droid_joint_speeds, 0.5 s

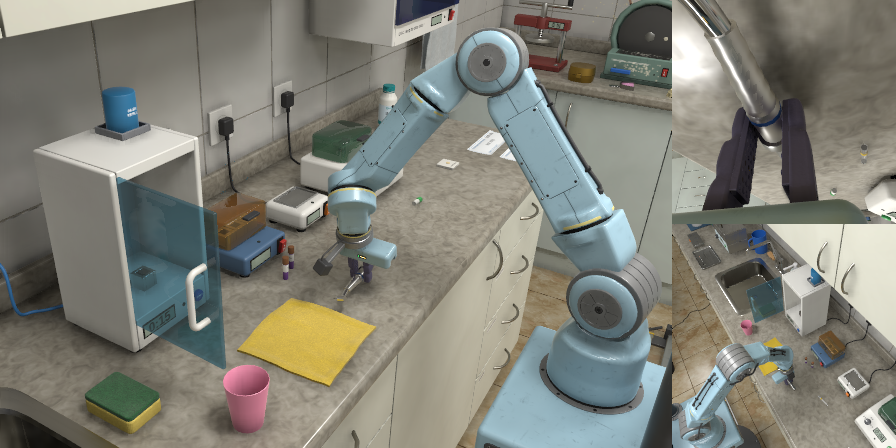R joints 9 34 20 116 -53 46 117, 515 1 32, 3 -24 -97, 100 4 2, 18. Torso joints 519. Base. Camera -1 979 724, 44 -76 -47, -86 -51 3

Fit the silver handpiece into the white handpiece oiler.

[0.45, -0.20, 0.40, -0.02, 0.67, -0.17, -0.26, 0.87, 0.000, 0.000, 0.000, 0.000]
